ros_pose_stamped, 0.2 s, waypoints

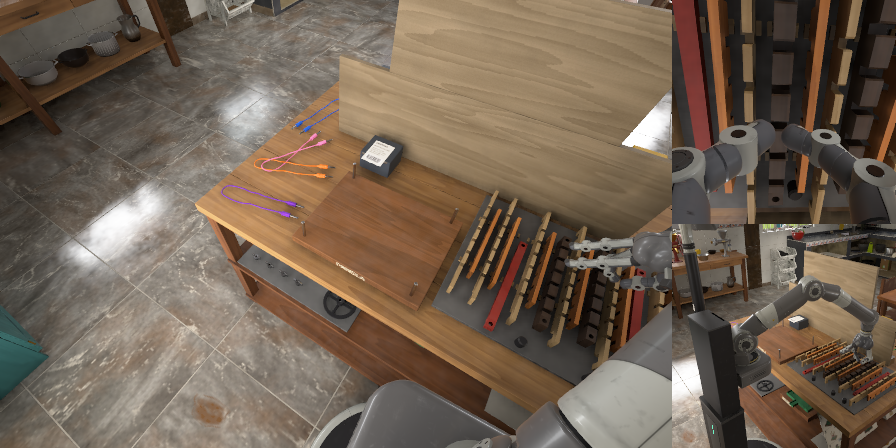R 676 -249 127, 0 6 -100, 7 100 6, 4, tips 0 -19 174, 30 118 163, 0 8 174, -30 118 163. Base. Camera 5 192 872, 52 29 -81, 48 -88 0
pose: {position: {x: 0.6761, y: -0.2490, z: 0.1275}, orientation: {x: -0.034, y: -0.999, z: -0.029, w: 0.002}}
gripper: {position: 0.0041}
thumb: {thumb_x: 0.0000, thumb_y: -0.0194, thumb_z: 0.1738}
index: {index_x: 0.0303, index_y: 0.1182, index_z: 0.1626}
middle: {middle_x: 0.0000, middle_y: 0.0081, middle_z: 0.1738}
ring: {ring_x: -0.0303, ring_y: 0.1182, ring_z: 0.1626}
base: {forward: 0.0000, left: 0.0000, turn_left: 0.000}

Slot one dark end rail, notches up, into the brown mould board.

pose: {position: {x: 0.6804, y: -0.2494, z: 0.1081}, orientation: {x: -0.034, y: -0.999, z: -0.029, w: 0.000}}
gripper: {position: 0.0189}
thumb: {thumb_x: 0.0000, thumb_y: -0.0220, thumb_z: 0.1755}
index: {index_x: 0.0303, index_y: 0.1252, index_z: 0.1568}
middle: {middle_x: 0.0000, middle_y: 0.0199, middle_z: 0.1777}
ring: {ring_x: -0.0303, ring_y: 0.1252, ring_z: 0.1568}
base: {forward: 0.0001, left: 0.0000, turn_left: 0.000}
